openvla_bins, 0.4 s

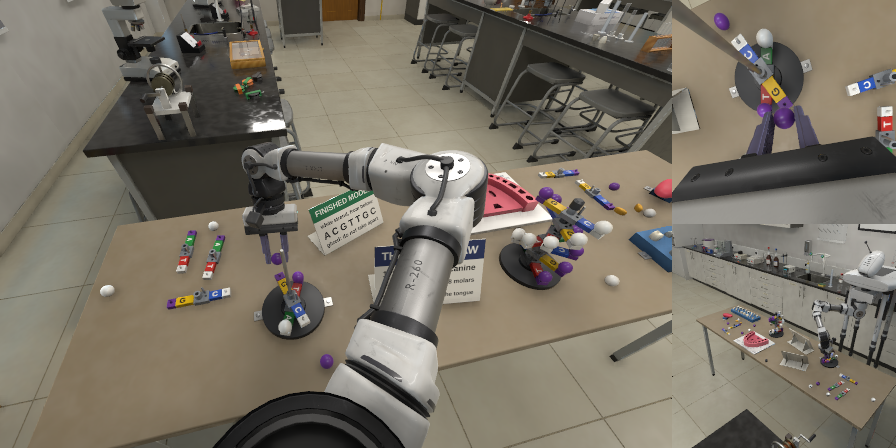R -136 76 682, 4 90 43, -99 8 -8, 28. Base. Head -13 46. Camera 657, 0 -70 -72

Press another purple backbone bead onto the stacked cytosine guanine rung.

130 147 132 128 128 128 42 128 128 128 128 128
